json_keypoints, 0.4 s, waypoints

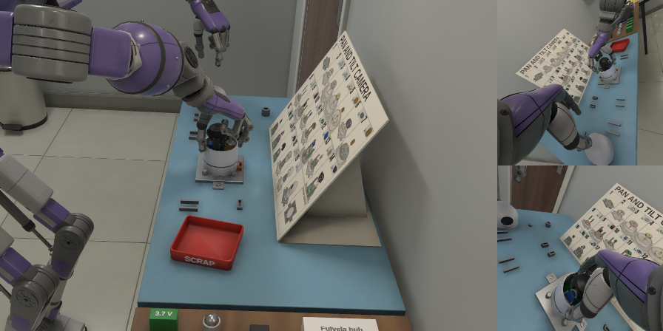R 533 31 71, -1 2 -100, 82 58 0, 66, tips 15 5 125, 24 86 126, 6 86 125, -10 43 56. L 443 290 153, 0 0 -100, -81 58 0, 30, tips 15 -15 125, 15 -78 126, 6 -43 74, -10 -40 66. Base. Camera 721 -887 633, -11 83 -55, 98 17 6
{"right": {"points": [534.4, 29.1, 191.0, 498.0, 6.3, 71.0, 568.0, 55.8, 71.0], "thumb": [15.3, 5.3, 124.7], "index": [23.8, 86.2, 125.5], "middle": [6.0, 85.9, 125.0], "ring": [-9.9, 43.0, 55.6]}, "left": {"points": [442.8, 289.4, 272.8, 422.8, 304.3, 152.7, 463.7, 275.2, 152.8], "thumb": [14.6, -15.4, 124.9], "index": [14.9, -77.9, 125.5], "middle": [6.1, -43.5, 74.2], "ring": [-10.0, -40.0, 65.8]}, "base": [0.0, 0.0, 0.000]}

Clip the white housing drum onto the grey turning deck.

{"right": {"points": [533.7, 29.2, 183.5, 503.2, 10.6, 63.6, 561.0, 51.5, 63.5], "thumb": [16.6, 35.8, 121.4], "index": [22.8, 71.1, 124.5], "middle": [6.1, 71.9, 122.7], "ring": [-9.8, 42.6, 56.0]}, "left": {"points": [443.0, 289.4, 272.6, 423.3, 304.1, 152.5, 463.7, 274.8, 152.7], "thumb": [14.8, -16.5, 124.4], "middle": [6.1, -43.5, 74.4], "ring": [-10.0, -40.0, 65.4]}, "base": [-0.3, 0.3, 0.000]}
